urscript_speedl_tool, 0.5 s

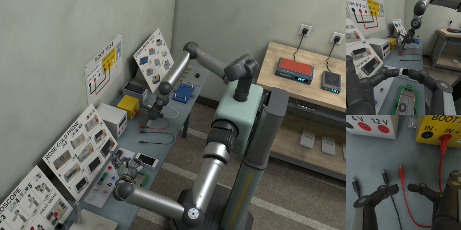R -30 1435 1447, -35 93 8, 16 -3 99, 16, tips 0 -18 129, 23 100 132, 0 16 131, -23 101 131. L -81 1282 1044, 13 21 97, 99 2 -13, 16, tips 0 18 129, 23 -102 129, 0 -16 131, -23 -102 129. Base. Camera 1473, 6 68 73, 100 -9 0

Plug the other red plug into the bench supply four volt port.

speedl(in_tool([-0.009, -0.002, 0.045, 0.14, 0.00, -0.33]), a=5) # right
rq_move(222) # right
set_thumb([0.000, 0.000, 0.000]) # right
set_index([0.000, 0.000, 0.000]) # right
set_middle([0.000, 0.000, 0.000]) # right
set_ring([0.000, 0.000, 0.000]) # right
speedl(in_tool([0.000, 0.000, 0.000, 0.00, 0.00, 0.00]), a=5) # left
rq_move(223) # left
set_thumb([0.000, 0.000, 0.000]) # left
set_index([0.000, 0.000, 0.000]) # left
set_middle([0.000, 0.000, 0.000]) # left
set_ring([0.000, 0.000, 0.000]) # left
set_base([0.000, 0.000, 0.000])
